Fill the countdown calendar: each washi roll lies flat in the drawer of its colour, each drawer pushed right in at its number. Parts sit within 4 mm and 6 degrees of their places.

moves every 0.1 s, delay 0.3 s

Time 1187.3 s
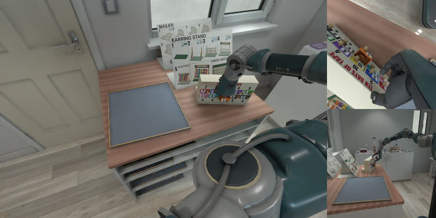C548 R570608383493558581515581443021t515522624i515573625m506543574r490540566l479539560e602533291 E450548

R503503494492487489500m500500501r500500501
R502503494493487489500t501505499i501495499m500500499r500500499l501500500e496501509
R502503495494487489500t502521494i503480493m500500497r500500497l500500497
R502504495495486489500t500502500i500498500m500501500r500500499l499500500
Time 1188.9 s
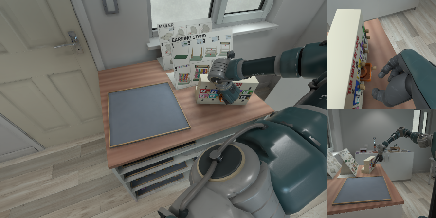C548 R574618379496584554592524470012t515527625i515565625m506543574r490540566l479539559e594529304 E450548

R497505507507489488500e496510510
R497504505506491490500
R498502503504494493500
R499501501502497497500
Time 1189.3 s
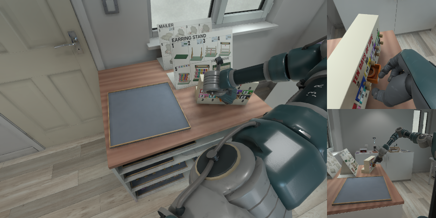C548 R573621382501580560599507488012t515527625i515565625m506543574r490540566l479539559e591531309 E450548

hold
hold
hold
R499500501
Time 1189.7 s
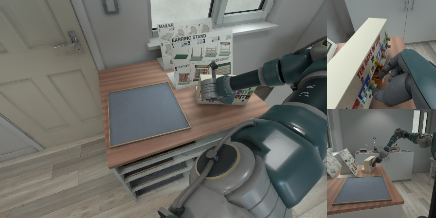C548 R572622384503577564600500496012t515527625i515565625m506543574r490540566l479539559e591533311 E450548

R500500503
R500501506
R500502507
R500502506
R500502504t500504500i500499501
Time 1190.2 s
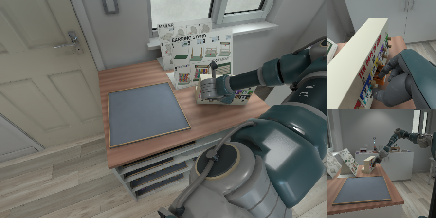C548 R573622385503577564600500496012t515527625i515565625m506543574r490540566l479539559e590534312 E450548

R499501502t500506500i500497501
Rt500506500i500495500
R500500500t500505500i501493500
Rt500505500i501493500
